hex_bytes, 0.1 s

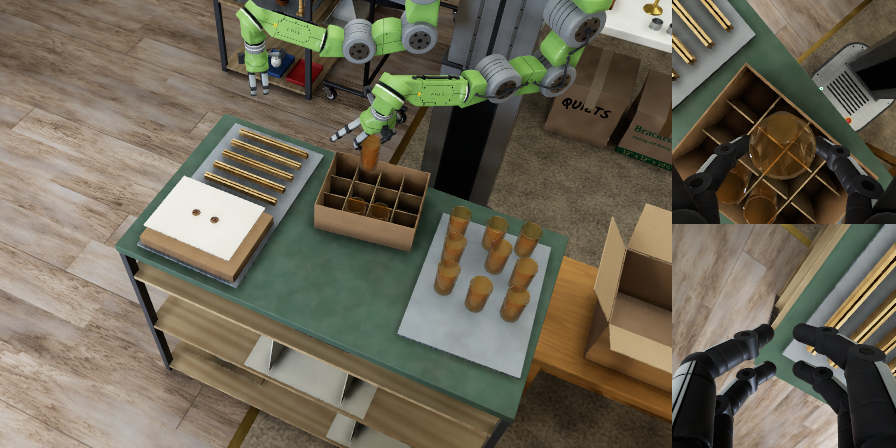R -194 1335 1544, 0 100 0, 20 0 -98, 15, tips 19 -15 146, 18 15 147, -18 15 146, -18 -15 147. L 135 1266 1271, -14 94 31, 92 0 39, 126, tips 18 98 131, 18 -104 128, -18 -35 149, -18 33 149. Base. Camera 1482, 3 79 61, 100 -3 0

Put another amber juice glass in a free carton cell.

800800800800800800E278008008008008008008008008008008008007E37FA8487F880180D000800800800800800800800800800800800800800800800
